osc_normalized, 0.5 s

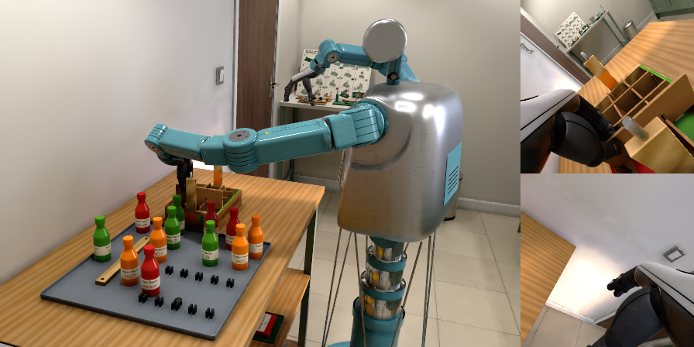R 493 -244 323, 0 0 -100, 100 0 0, 96, tips 15 -12 123, 21 106 124, 4 106 125. L 581 322 109, 0 -7 -100, -28 96 -6, 0, tips 16 -40 124, 21 -54 125, 4 -55 125. Base. Camera -379 1369 664, 51 -79 -33, -83 -55 4

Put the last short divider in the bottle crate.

[0.000, 0.000, 0.000, 0.000, 0.000, 0.000, -1.00, 0.000, 0.000, 0.000, 0.000, 0.000, 0.000, 0.000, 0.000, 0.000, 0.000, -0.001, -0.094, 0.000, 0.000, 0.000, 1.00, 0.000, 0.000, 0.000, 0.000, 0.000, 0.000, 0.000, 0.000, 0.000, 0.000, 0.000, 0.000]
